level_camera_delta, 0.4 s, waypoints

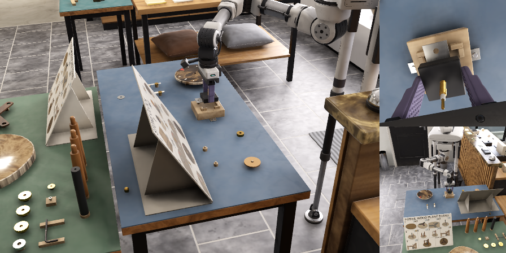R 48 760 1434, 0 100 0, -25 0 97, 55. Base. Camera 834, -2 53 85, 100 3 0

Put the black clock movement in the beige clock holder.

R496516501500499500488 B500500500
